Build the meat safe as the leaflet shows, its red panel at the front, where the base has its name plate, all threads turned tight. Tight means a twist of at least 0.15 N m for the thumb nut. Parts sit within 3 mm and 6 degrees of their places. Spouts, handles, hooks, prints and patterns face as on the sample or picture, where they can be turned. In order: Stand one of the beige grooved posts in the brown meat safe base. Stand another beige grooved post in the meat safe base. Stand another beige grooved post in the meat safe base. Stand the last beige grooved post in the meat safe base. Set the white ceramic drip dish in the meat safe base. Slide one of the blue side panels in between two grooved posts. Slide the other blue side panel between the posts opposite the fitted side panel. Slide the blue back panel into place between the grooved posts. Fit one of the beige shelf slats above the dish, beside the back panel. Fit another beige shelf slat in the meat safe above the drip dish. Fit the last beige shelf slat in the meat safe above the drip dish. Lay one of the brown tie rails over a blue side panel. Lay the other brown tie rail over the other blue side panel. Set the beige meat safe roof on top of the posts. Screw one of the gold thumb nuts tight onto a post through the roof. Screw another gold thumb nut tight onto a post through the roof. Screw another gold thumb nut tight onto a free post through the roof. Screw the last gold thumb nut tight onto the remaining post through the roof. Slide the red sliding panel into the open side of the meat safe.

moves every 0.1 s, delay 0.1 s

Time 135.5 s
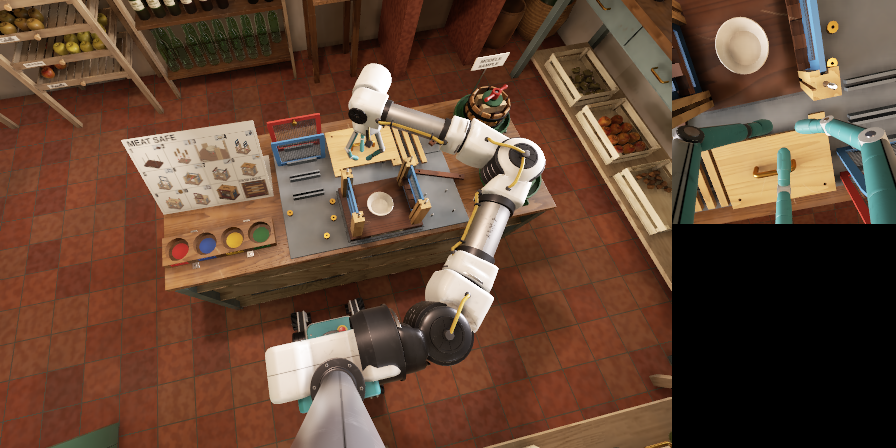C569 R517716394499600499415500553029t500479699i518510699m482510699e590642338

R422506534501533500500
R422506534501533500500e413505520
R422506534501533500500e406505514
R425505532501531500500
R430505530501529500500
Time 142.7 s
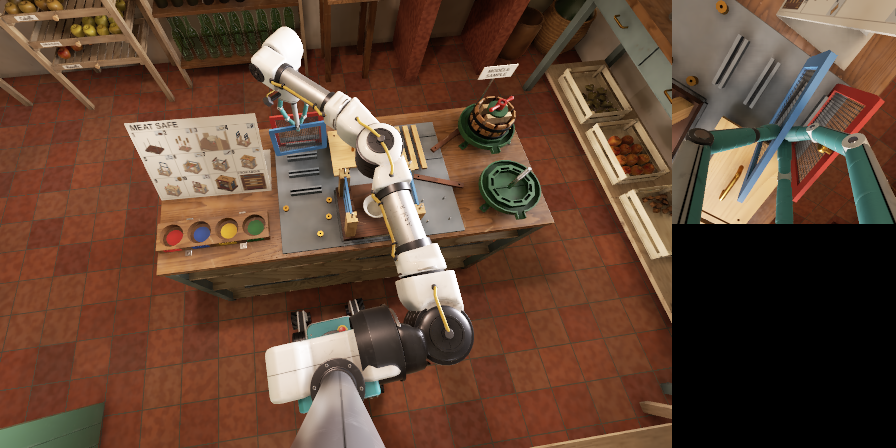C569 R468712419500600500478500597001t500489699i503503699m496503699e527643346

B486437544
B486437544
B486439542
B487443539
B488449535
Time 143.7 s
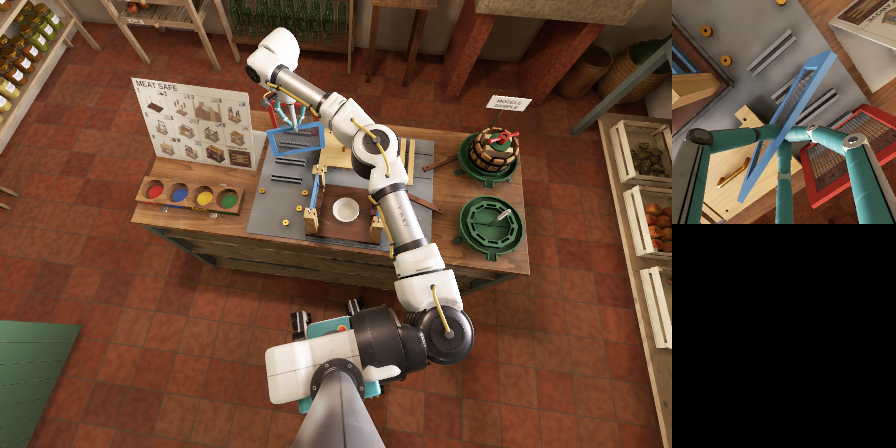C569 R462712417500600500478500597001t500489699i503503699m496503699e517643343

hold
hold
hold
hold
hold
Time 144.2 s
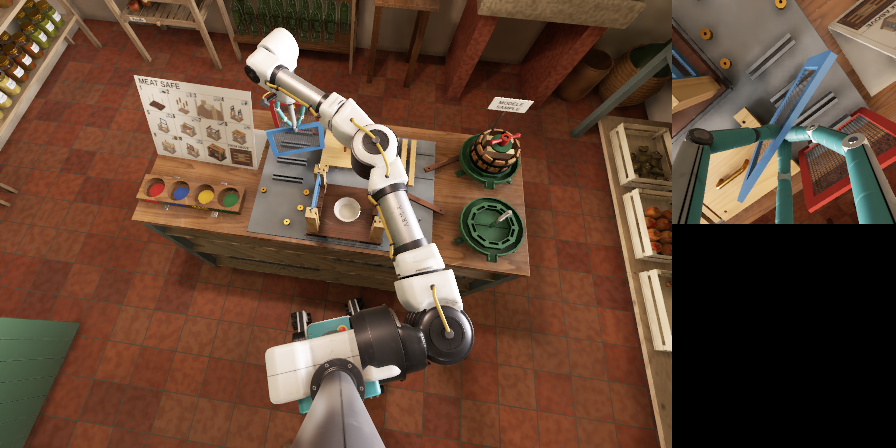C569 R464712418500600500478500597001t500489699i503503699m496503699e521643344

hold
hold
hold
R500498497
R503495495500501500500
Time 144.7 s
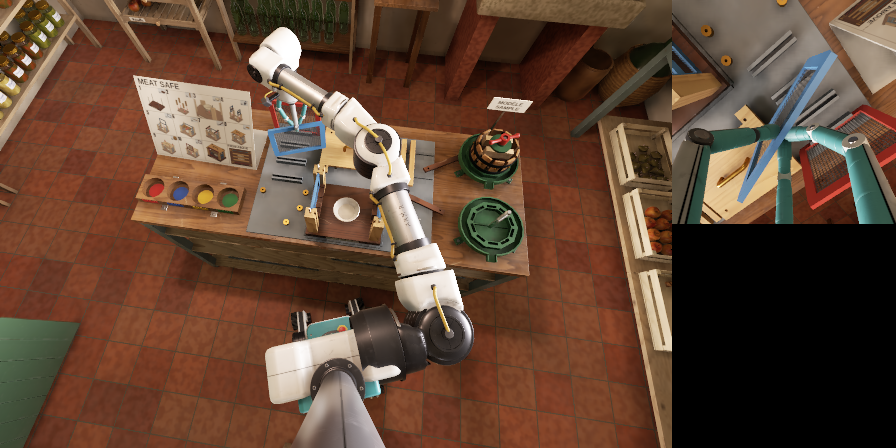C569 R465712418500600500478500597001t500489699i503503699m496503699e521643344

R508490492500502500500
R516480485500503500500
R524470478500505500500
R533460471500507500500
R539453465500509500500e566473500
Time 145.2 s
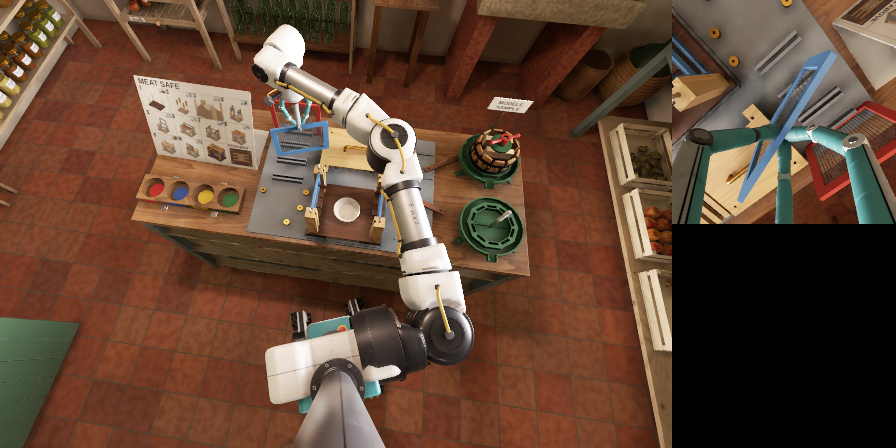C569 R469707415500600500481500598001t500489699i503503699m496503699e532640346

R543449462500510500500e565470496
R544447461500510500500
R544447460499510500500
R544447460499510500500
R546450459499510499500
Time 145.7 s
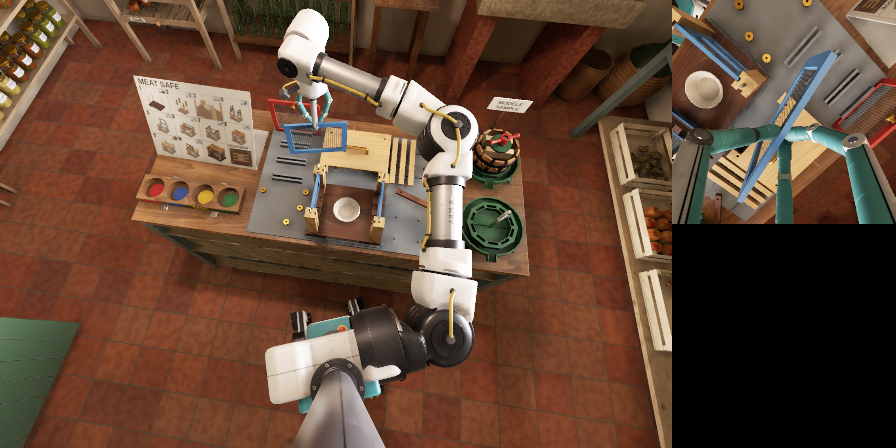C569 R485688402500600501493499600001t500489699i503503699m496503699e558628345

R548455458499511499500
R551468455499512499500e558486477
R551484455499512500500e560493475
R541508464499509500500
R526527476
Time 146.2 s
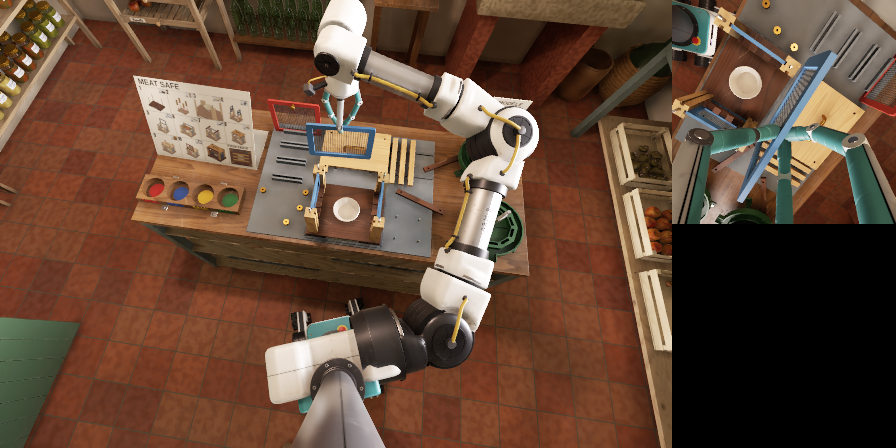C569 R504673386500600501508499600001t500489699i503503699m496503699e580621337

R512532488499503499500
R503528495
R500516497
hold
R499502498
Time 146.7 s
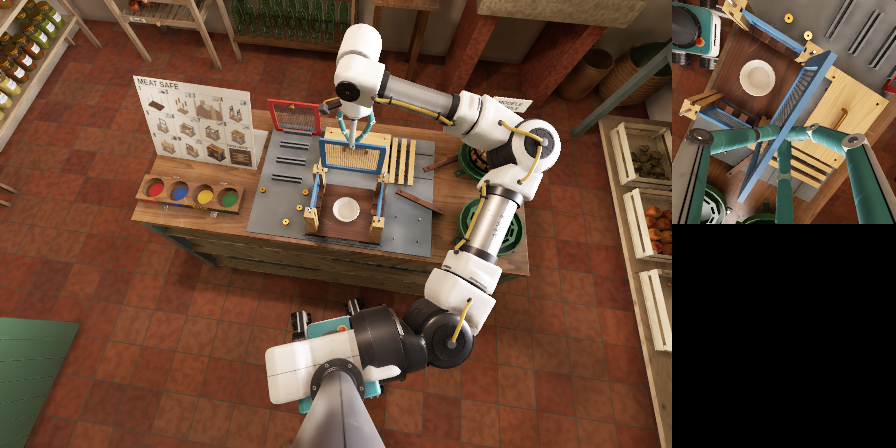C569 R511682380500600500514500599001t500489699i503503699m496503699e589626334

hold
hold
hold
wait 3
R499499500
hold
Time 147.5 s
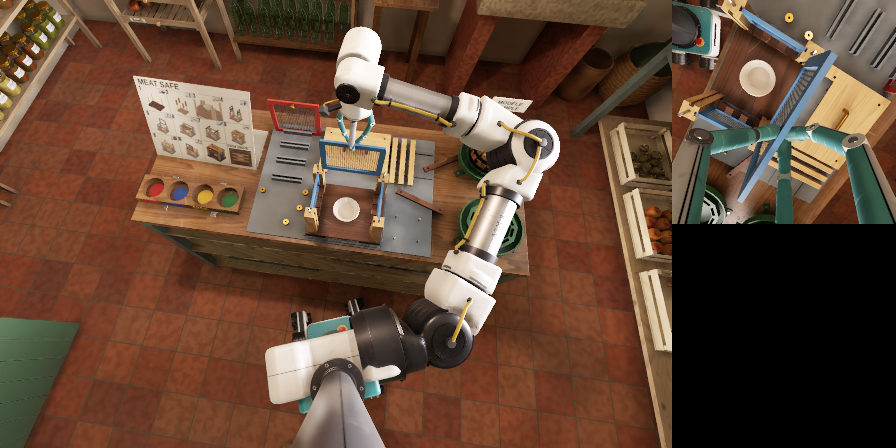C569 R511684380500600500514500599001t500489699i503503699m496503699e589626335

hold
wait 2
R500499498
R500502498501499501500
R500504498501498501500
R500506498
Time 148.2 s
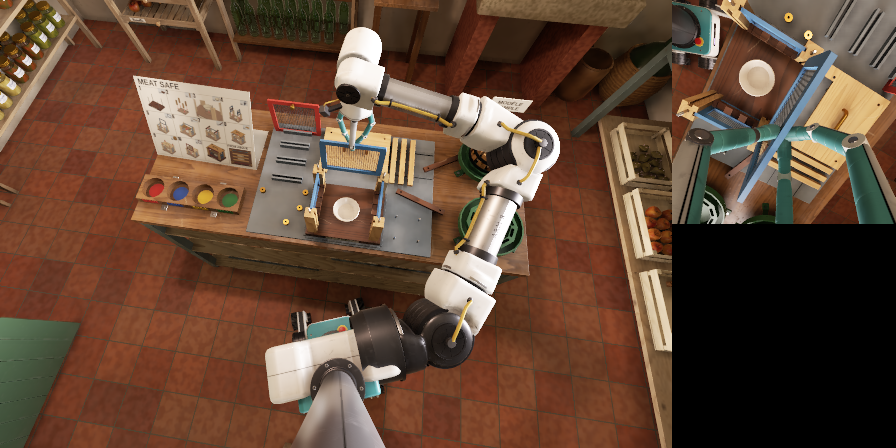C569 R511684380500600500513500599001t500489699i503503699m496503699e589626335

R500506499
R499506499
R499506499
R499506498
R499506498
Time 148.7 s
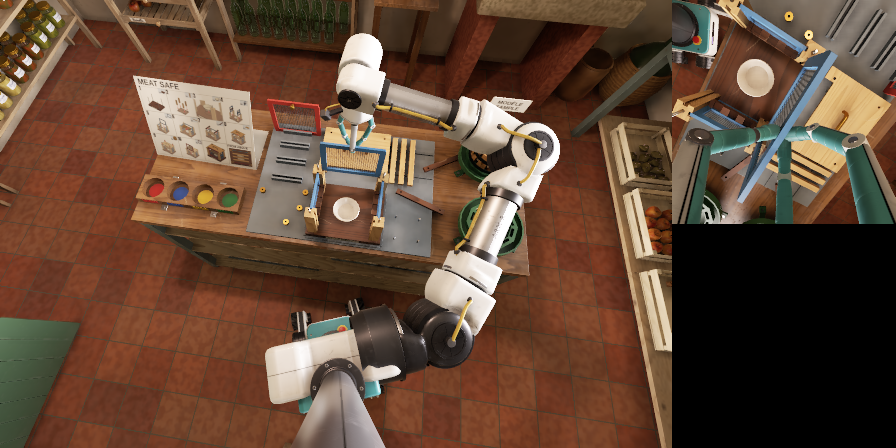C569 R511687380500600501512499599001t500489699i503503699m496503699e590628335

R499504498
hold
hold
hold
R499505499
R499512499
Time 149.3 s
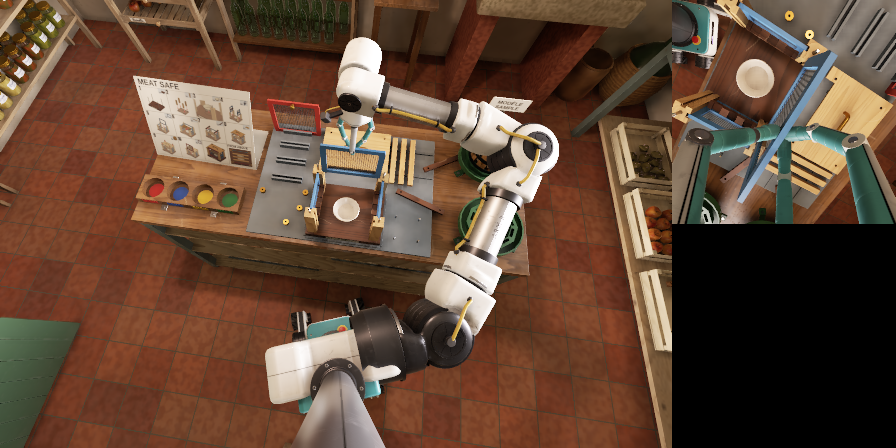C569 R511689380500600501512499599001t500489699i503503699m496503699e590629335

R499521499
R499528499
R499533498e506514500
R499536498e506515500
R500536498e504515501
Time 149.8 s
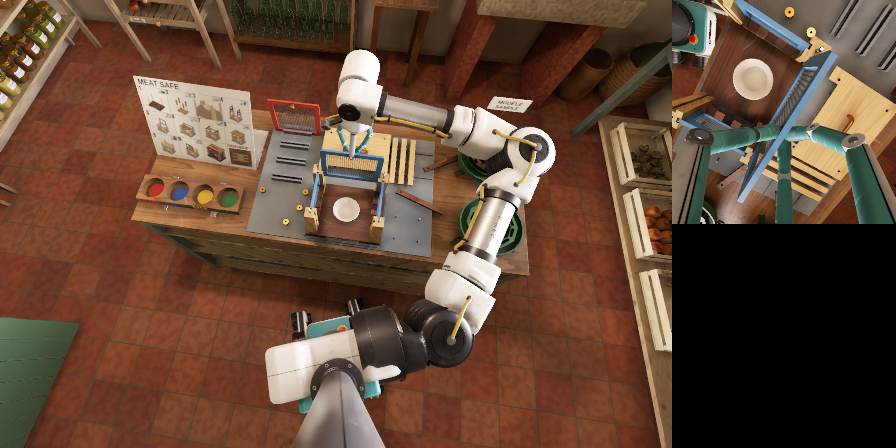C569 R511697380500600501512499599001t500489699i503503699m496503699e591633335

R499536498e504516501
R499537498
R499536499
R499533499
R499529499
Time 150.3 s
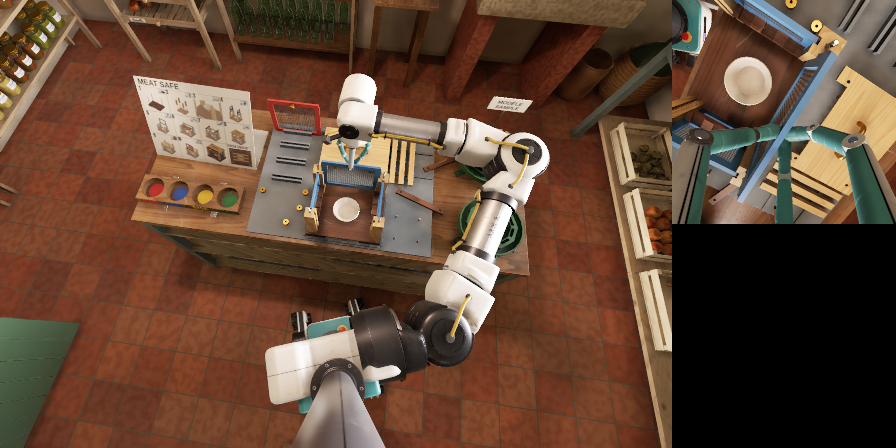C569 R511712380500600500512500599001t500489699i503503699m496503699e592639336

R499523498
R500517498
R500510498
R499504499
hold
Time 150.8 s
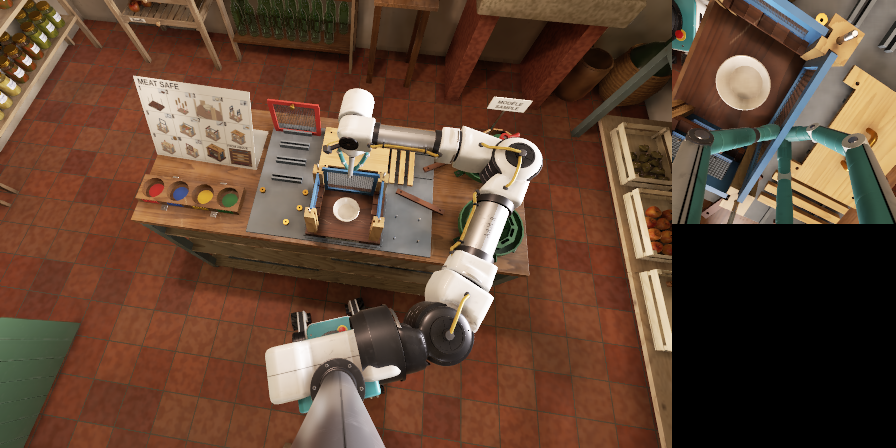C569 R511722380500600501512499599001t500489699i503503699m496503699e592643336

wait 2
Rt500515495i482488491m518489491
Rt500505498i494496497m506496497
Rt500499500i501500500m499500500
Rt500499500i501501500m499500500
Rt500499500i501501500m499501500
Rt500498500i502501500m498501500
Rt500495500i506503500m494503500
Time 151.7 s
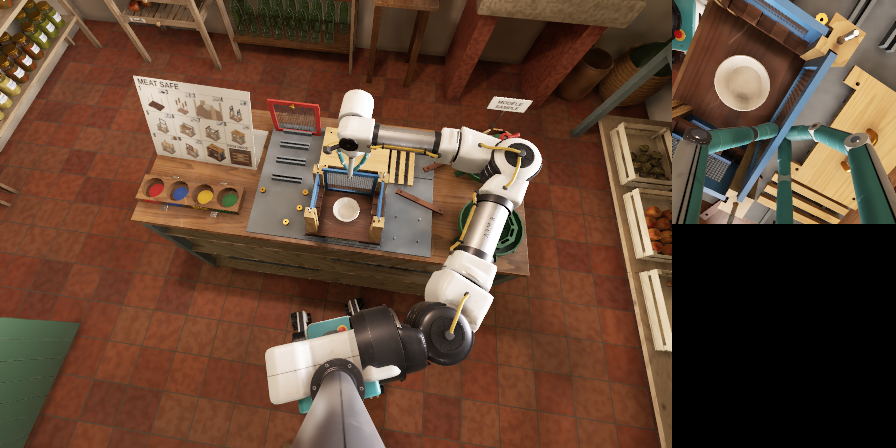C569 R511722380500600501512499599007t500486699i506505699m494505699e592644337

Rt500489500i513506500m488506500
Ri512506500m489506500
Rt500496500
hold
Ri501500500
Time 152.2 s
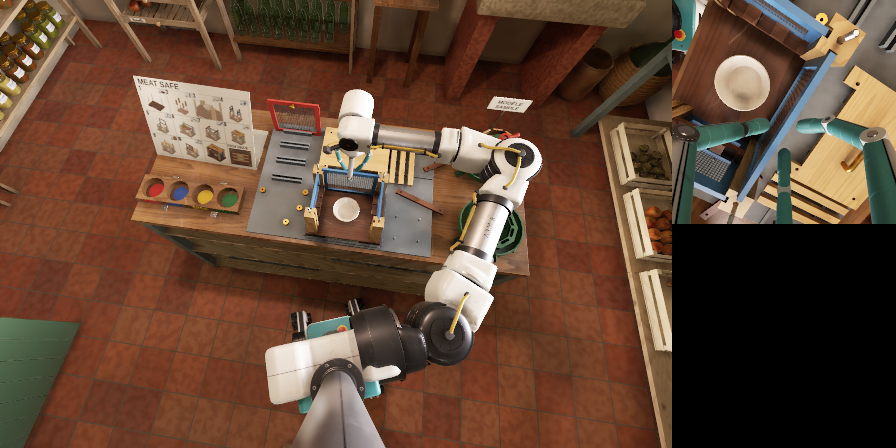C569 R511722380500600501512499599033t500476699i519512699m481511699e592644337

R500498499m499500500
R500493499
R501485499500499500500
R506472502500495500500
R515464508500488500500
R533470518500475500500e516490489
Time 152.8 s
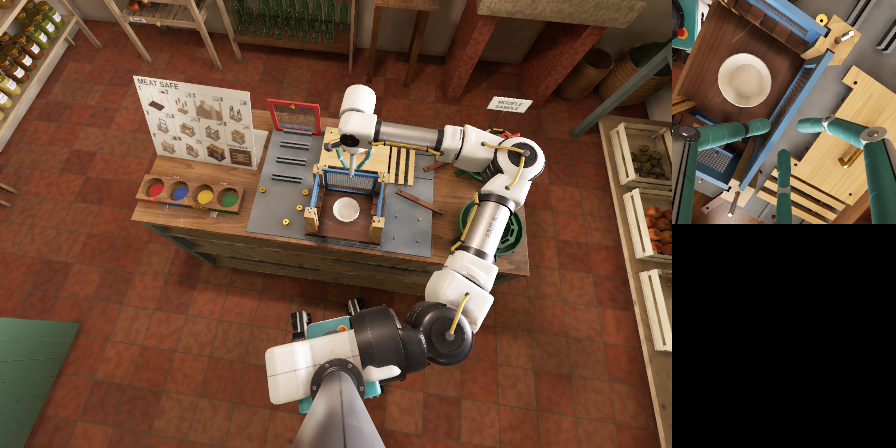C569 R512717381499600501509499600033t500476699i519511699m480511699e593642336

R551484528500462500500e524499485
R563503534500454499500e526508484
R567518536500452499500e525514485
R564533534500453499500e521520487
R560543533501455499500e516521490
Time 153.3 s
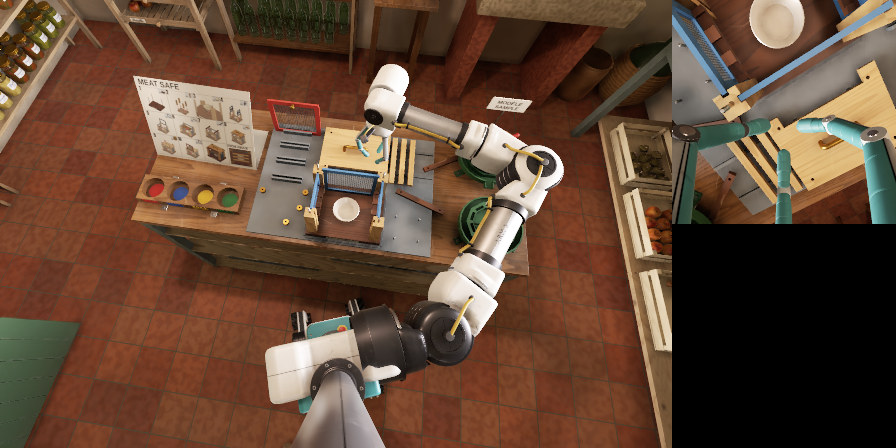C569 R533715393499600500459500591033t500476699i520511699m480511699e601642331

R557550530501457499500
R556552530501458500500
R555554529501458500500
R554553529501459499500
R551550527501462499500
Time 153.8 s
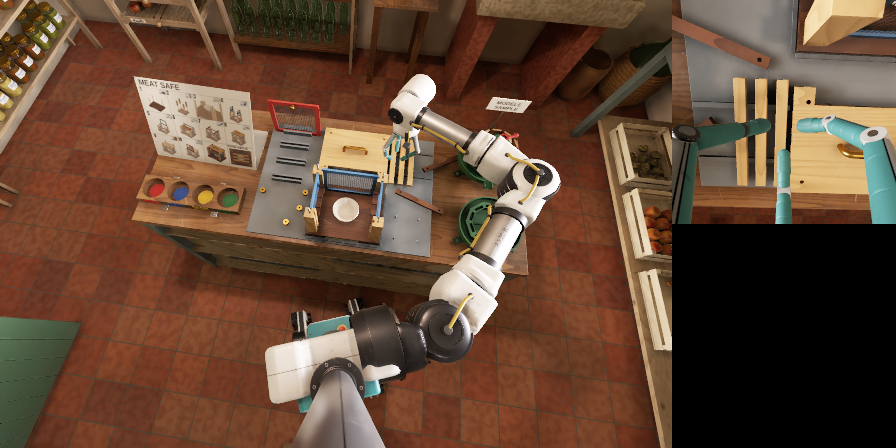C569 R555736406499600499415499553033t500476699i520511699m480511699e605652329

R546544524501466499500
R535534518501473499500
R525523512501481499500
R513512506501489500500
R506505502
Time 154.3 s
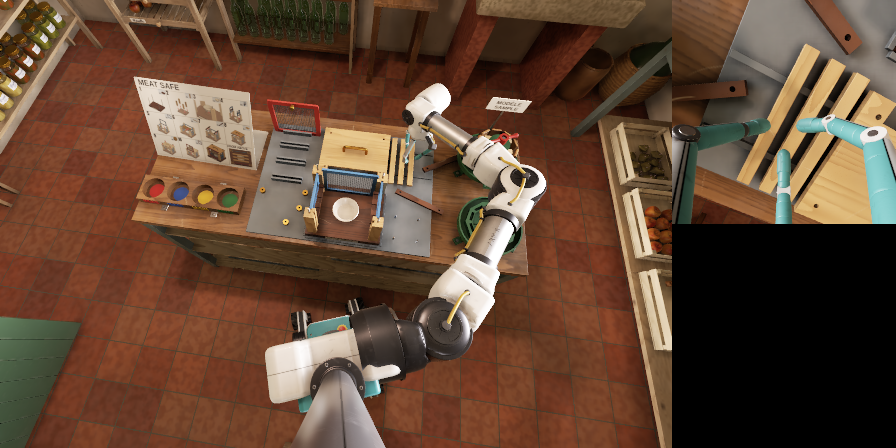C569 R570752414499600499401500517033t500476699i520511699m480511699e603659330

hold
hold
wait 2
R500503499500499499500
R500508499
R500515499
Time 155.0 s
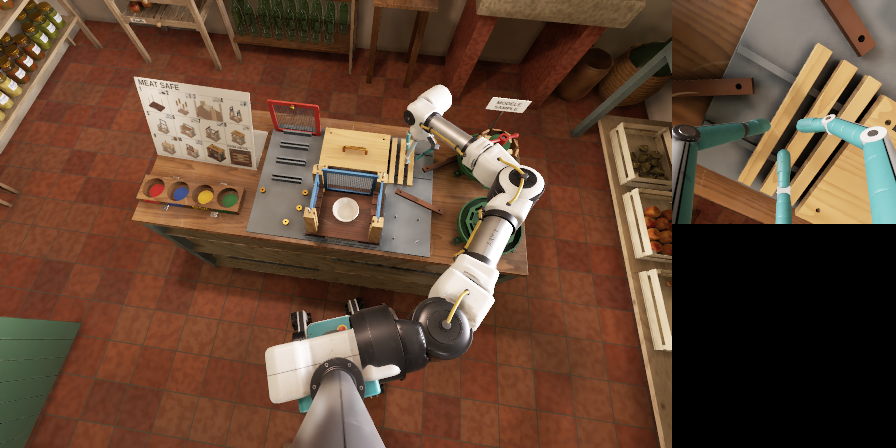C569 R571753415499600500401499514033t500476699i520511699m480511699e603660330

R500520499
R500520498
R499517498
R499510499
hold
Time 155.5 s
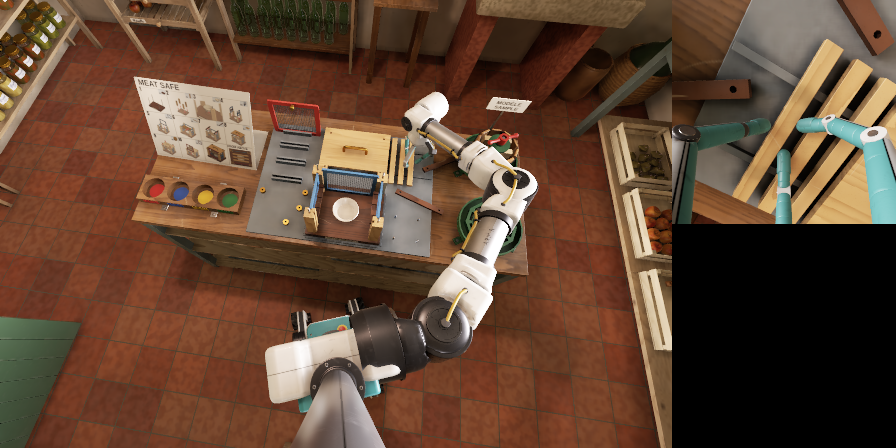C569 R572761415500600500401500513033t500476699i520511699m480511699e601663331

hold
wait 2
Rt500504500i496498500m504498500
hold
Rt500504500m504498500
Rt500505498i492495497m508495497
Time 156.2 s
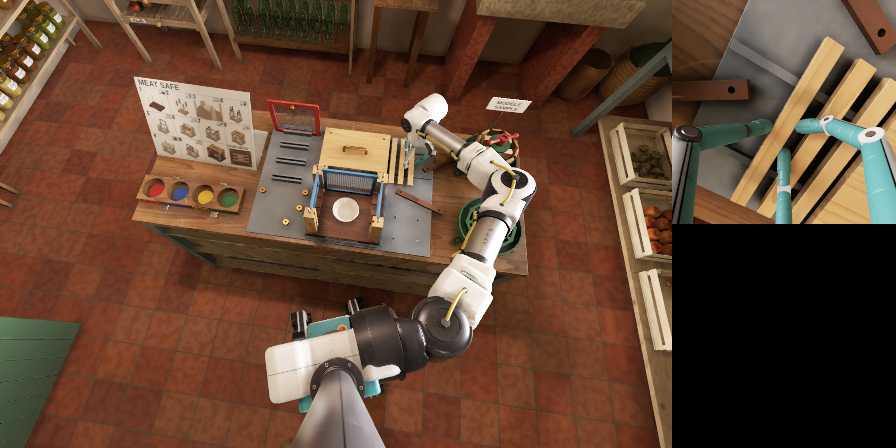C569 R572762415500600500401500513028t500479699i517510699m483510699e601664331

Rt500519493i476485489m524485489
Rt500531487i463477480m536478481
R499495498t500532487i473479485m527480485
R499489498t500527490i479482488m521482488
R499476498t500523492i483484490m518484490
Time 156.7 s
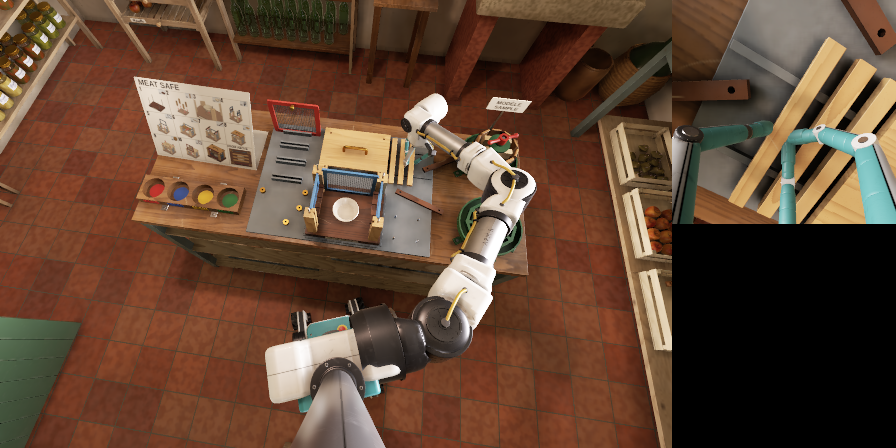C569 R572762415500600500401500513012t500481698i503508695m496508695e601664331

R499461498t500521493i485485492m515486492
R494446496500503500500t500519494i487486493m513487493e506479498
R488434491501508500500t500518494i488487494m512487494e510474495
R481428486501513500500t500517494i489488494m511488494e511472493
R476425481502517500500t500517495i490488495m510488495e511474493
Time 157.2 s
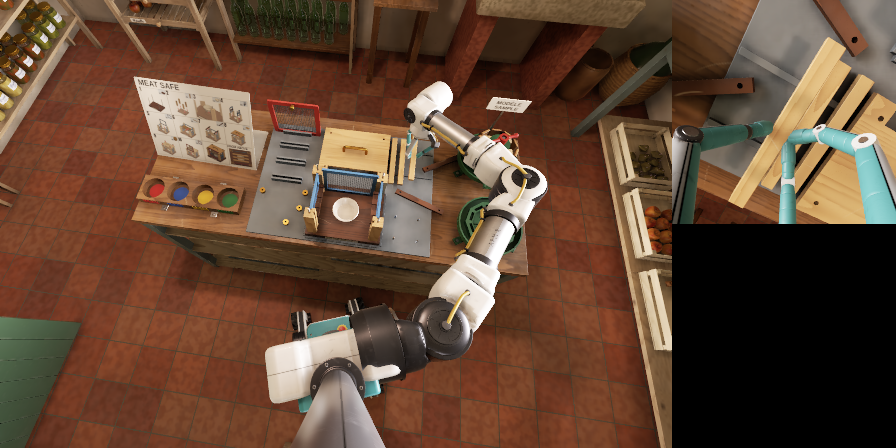C569 R570747415500600500401500516012t500481698i504508695m495508695e604658329

R473424479502519500500t500516495m510489495e509474493
R472424478502520500500e506474495
R469427477502522500500t500515495i491489495m509489495e503474496
R465431474502524500500i492489495m509490495
R457445468503530501500t500514496m508490496
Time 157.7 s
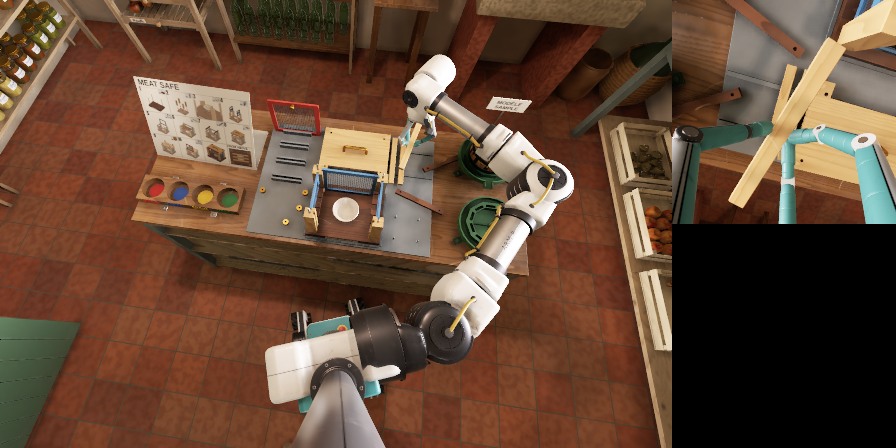C569 R560717407500600504408499540013t500481698i504508696m495508696e608647326

R449464462503536501500
R443483457504541502500
R439495455505544503500e494494504
R437501454505545504500
R437504453505545504500
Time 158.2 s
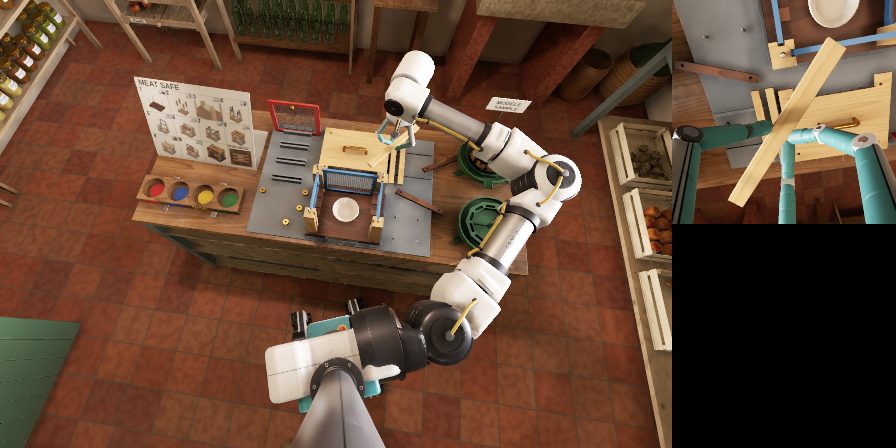C569 R541704394502600508437494578013t500480698i504508696m495508696e607642326

R437505453505545505500
R436505453506545506500t500514496i492490496
R443512458505541506500
R454524466504533505500m508491496
R469531476502523504500e488510510
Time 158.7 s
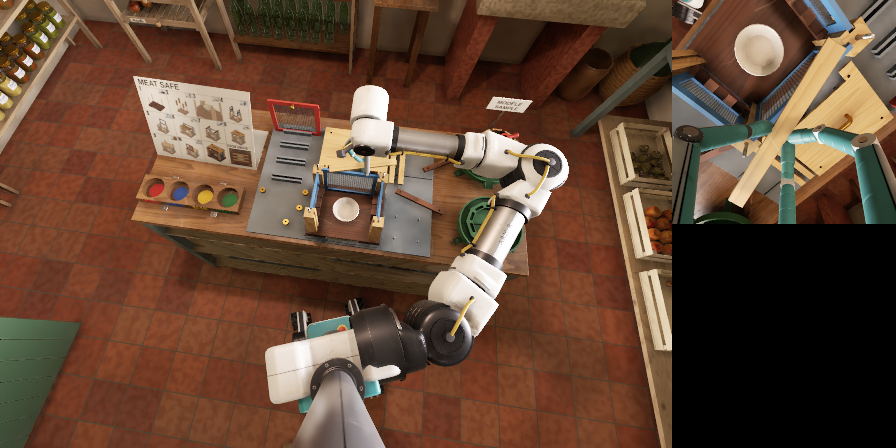C569 R517706376503599515492485599013t500480698i504508696m495508696e600640331

R483530486t500513496i493491496
R492522493
hold
hold
hold
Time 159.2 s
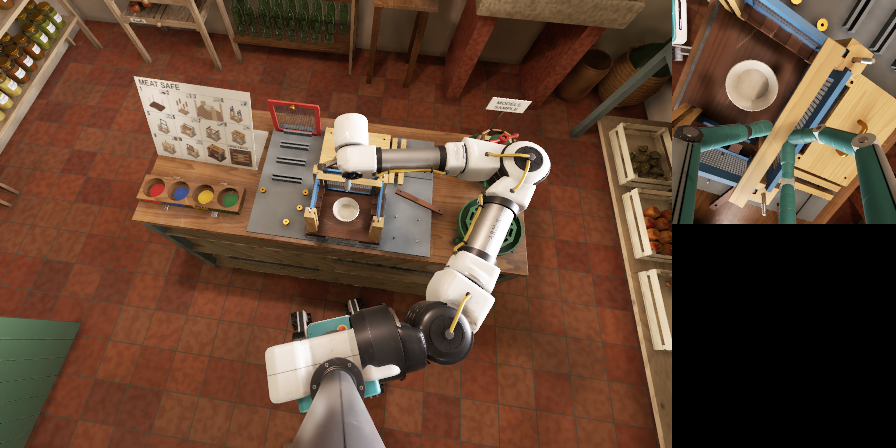C569 R510716371503599517513483598013t500480698i504508696m495508696e596644335

hold
hold
R500503499498500501500
R500509500496499502500
R500515501
R500521501
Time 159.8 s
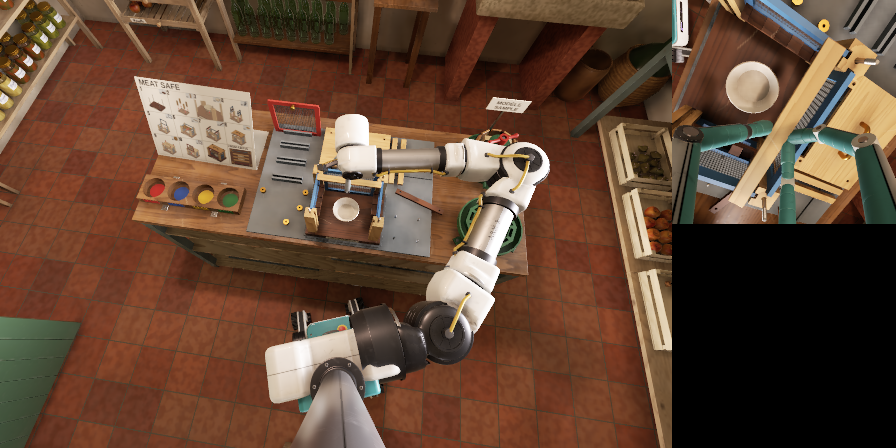C569 R510719371502599515513485598013t500480698i504508696m495508696e597645335

R500525501499500500500
R500528500i492490495
R499529500
R499530499
R499528499m509491495
